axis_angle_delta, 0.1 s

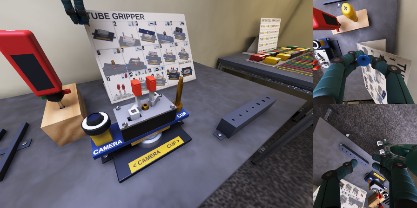R 330 -329 275, -1 0 -100, -95 31 1, 34, tips 0 -26 145, 12 25 147, -12 25 147. L 544 194 248, -3 1 -100, 94 33 -2, 6, tips 0 13 145, 12 -11 146, -12 -10 146. Base. Head 0 38. Camera 194 0 236, 79 0 -61, 0 -100 0

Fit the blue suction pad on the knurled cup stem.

right position: 0.0 0.0 0.0; gripper: 3.4; thumb: 0.0 0.1 0.0; index: 0.0 0.0 0.0; middle: 0.0 -0.1 0.0
left position: -2.1 -6.1 0.3; rotation: 0.00 0.03 -1.00 16.5; gripper: 0.0; thumb: 0.0 -0.5 -0.2; index: 0.0 0.5 -0.2; middle: 0.0 0.4 -0.2
base: 0.0 0.0 0.0
head: 0.1 0.0
